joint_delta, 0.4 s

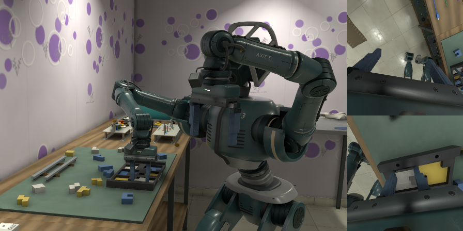R joints 114 48 -115 125 -80 76 -148, 360 -176 40, 0 -1 -100, 66 -75 1, 41. L joints 142 33 -130 66 130 -102 22, 501 293 306, 0 0 -100, 0 -100 0, 110. Torso joints 262. Base. Camera 1152 890 499, -65 -74 -17, -75 66 3

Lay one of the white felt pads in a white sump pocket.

R500506500505496495500516 B500500500
